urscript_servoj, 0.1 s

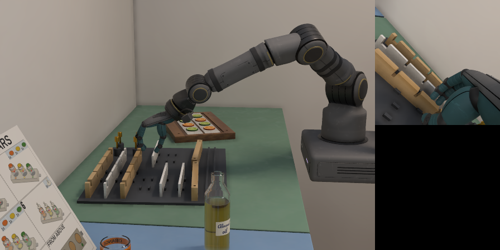R joints -56 51 -44 81 18 18 22, 623 223 933, 16 -2 -99, 99 -2 16, 24, tips 13 21 104, 18 57 105, 4 57 105. Torso joints 550. Base. Camera 357 1613 1370, 11 -96 -25, -99 -11 -1
servoj([-0.9749, 0.8866, -0.7689, 1.4138, 0.3211, 0.3138, 0.3816])
rq_move(178)
set_thumb([0.013, 0.021, 0.104])
set_index([0.018, 0.057, 0.105])
set_middle([0.004, 0.057, 0.105])
set_torso([0.550])
set_base([0.000, 0.000, 0.0000])

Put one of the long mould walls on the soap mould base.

servoj([-0.7549, 1.0013, -0.6027, 1.1180, 0.3392, 0.3962, 0.2684])
rq_move(180)
set_middle([0.004, 0.058, 0.105])
set_base([0.000, 0.000, -0.0001])
